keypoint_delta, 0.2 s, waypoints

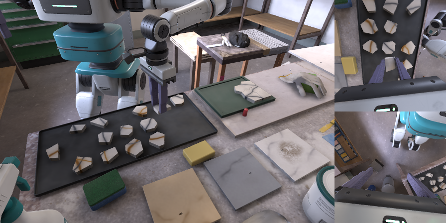R -599 217 687, 0 100 0, 98 0 -21, 128. L -38 431 551, -1 100 0, -58 0 82, 38. Camera 508, -1 64 77, 100 2 0

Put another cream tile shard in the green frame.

R500500500500500500500500500 L564500515506500497497499503
